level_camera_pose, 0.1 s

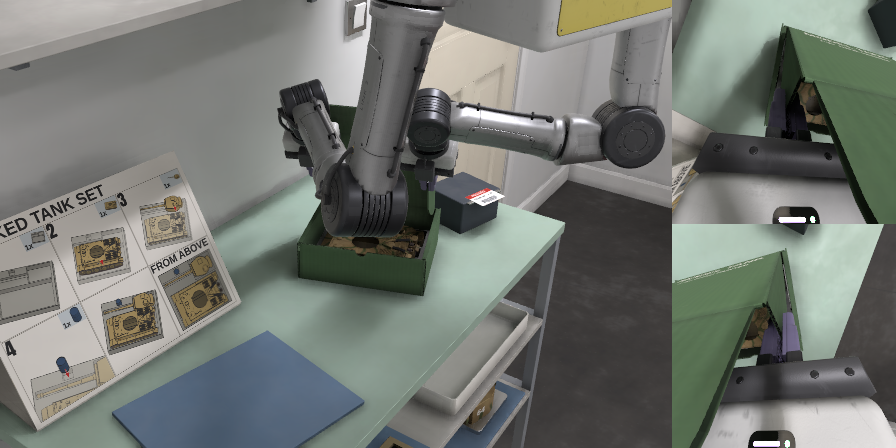R 178 629 1282, 12 88 46, 96 2 -28, 3. L -30 628 1333, 11 88 46, 98 -2 -19, 3. Base. Camera 832, 0 49 87, 100 -1 0
R544657571512588546596502472003 L493657583511588546598498481003 B500500500

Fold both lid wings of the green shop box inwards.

R543663566514579560596503473004 L492663578514579560598498481004
